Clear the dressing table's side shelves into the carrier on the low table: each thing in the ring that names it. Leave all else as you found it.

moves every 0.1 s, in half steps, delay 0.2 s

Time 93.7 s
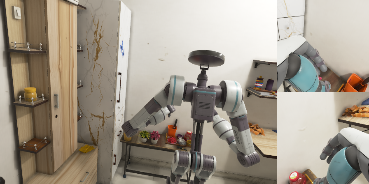C515 R691681683474574562592500539050t521523653i530593654m506593654e719690541 L591681699544574550575500434025t522465653i530420654m506419654e496675593

B500500507
B500500516
B500500526
B500500537
B500500546
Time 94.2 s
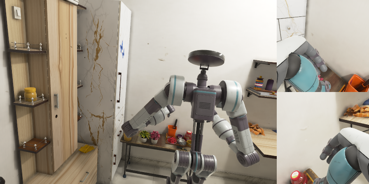C515 R687681685472574561591500541050t521523653i530593654m506593654e720690545 L588681698543574551577500436025t522465653i530420654m506419654e495675588

B500500555
B500500563
B500500570
B500500576
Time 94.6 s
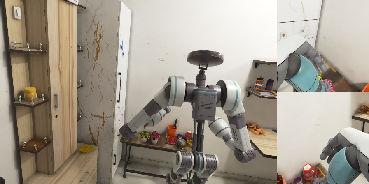C515 R670681693464574557585500553050t521523653i530593654m506593654e721690560 L569681692535574557585500447025t522465653i530420654m506419654e492675570

B500500581
B500500584
B500500587
B500500588
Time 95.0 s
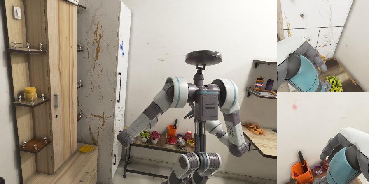C515 R640681700453574548572500570050t521523653i530593654m506593654e717690582 L541681679523574563594500466025t522465653i530420654m506419654e492675541

B500500589
B500500587
B500500585
B500500581
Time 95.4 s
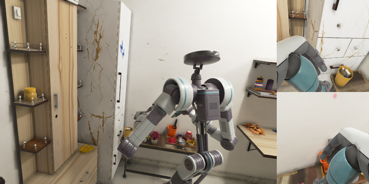C515 R600681700441574533550500587050t521523653i530593654m506593654e708690605 L511681653505574567600500493025t522465653i530420654m506419654e499674511

R502500500 B500500577
B500500571
B500500565
B500500557
